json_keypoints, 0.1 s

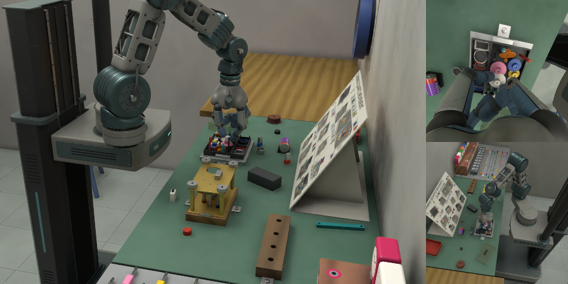R 358 111 55, 0 0 -100, -84 55 0, 21, tips 0 -20 157, -23 0 98, 0 20 157, -21 0 124. Base. Camera 650 -1205 617, -23 89 -40, 97 26 2
{"arm": {"points": [358.0, 111.8, 175.1, 374.9, 100.1, 55.1, 340.2, 122.7, 55.2], "thumb": [0.0, -20.1, 157.4], "index": [-23.3, 0.0, 98.4], "middle": [0.0, 20.3, 157.3], "ring": [-21.1, 0.0, 124.4]}, "base": [0.0, 0.0, 0.000]}

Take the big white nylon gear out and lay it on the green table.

{"arm": {"points": [358.2, 111.7, 175.2, 372.8, 101.5, 55.1, 342.8, 121.0, 55.2], "thumb": [0.0, -16.0, 157.4], "index": [-23.4, 0.0, 98.1], "middle": [0.0, 18.3, 157.3], "ring": [-20.9, 0.0, 124.2]}}
